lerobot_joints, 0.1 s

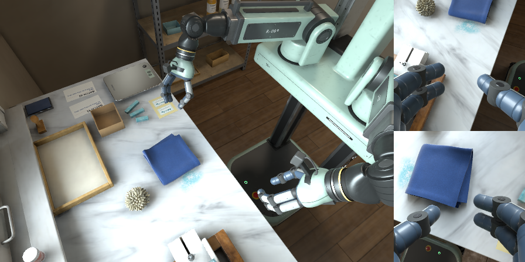R joints 15 97 7 23 -75 54, 570 -211 172, 46 28 -85, 36 -93 -11, 36, tips 0 -30 145, 12 23 146, -12 23 146. L joints 22 107 46 36 -98 3, 540 213 262, 31 -50 -81, -93 -34 -15, 35, tips 0 29 145, 12 -24 146, -12 -24 146. Torso joints 715. Camera 808 304 810, -31 -48 -82, -85 52 2
{"right_j1.pos": 14.8, "right_j2.pos": 97.3, "right_j3.pos": 6.8, "right_j4.pos": 23.4, "right_j5.pos": -75.0, "right_j6.pos": 53.9, "right_grip.pos": 29, "right_thumb_x.pos": 0.0, "right_thumb_y.pos": -29.7, "right_thumb_z.pos": 144.8, "right_index_x.pos": 11.5, "right_index_y.pos": 23.4, "right_index_z.pos": 145.8, "right_middle_x.pos": -11.5, "right_middle_y.pos": 23.4, "right_middle_z.pos": 145.8, "left_j1.pos": 21.8, "left_j2.pos": 106.9, "left_j3.pos": 45.8, "left_j4.pos": 35.8, "left_j5.pos": -97.7, "left_j6.pos": 3.3, "left_grip.pos": 28, "left_thumb_x.pos": 0.0, "left_thumb_y.pos": 28.5, "left_thumb_z.pos": 144.8, "left_index_x.pos": 11.5, "left_index_y.pos": -23.8, "left_index_z.pos": 145.8, "left_middle_x.pos": -11.5, "left_middle_y.pos": -23.8, "left_middle_z.pos": 145.8, "t1.pos": 715.0}

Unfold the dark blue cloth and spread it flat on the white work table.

{"right_j1.pos": 7.2, "right_j2.pos": 96.5, "right_j3.pos": 12.8, "right_j4.pos": 9.8, "right_j5.pos": -71.9, "right_j6.pos": 69.4, "right_grip.pos": 15, "right_thumb_x.pos": 0.0, "right_thumb_y.pos": -14.7, "right_thumb_z.pos": 141.8, "right_index_x.pos": 11.5, "right_index_y.pos": 14.4, "right_index_z.pos": 143.8, "right_middle_x.pos": -11.5, "right_middle_y.pos": 14.4, "right_middle_z.pos": 143.8, "left_j1.pos": 21.8, "left_j2.pos": 106.8, "left_j3.pos": 46.1, "left_j4.pos": 35.9, "left_j5.pos": -97.8, "left_j6.pos": 3.2, "left_grip.pos": 26, "left_thumb_x.pos": 0.0, "left_thumb_y.pos": 29.5, "left_thumb_z.pos": 145.8, "left_index_x.pos": 11.5, "left_index_y.pos": -25.8, "left_index_z.pos": 146.8, "left_middle_x.pos": -11.5, "left_middle_y.pos": -25.8, "left_middle_z.pos": 146.8, "t1.pos": 715.0}
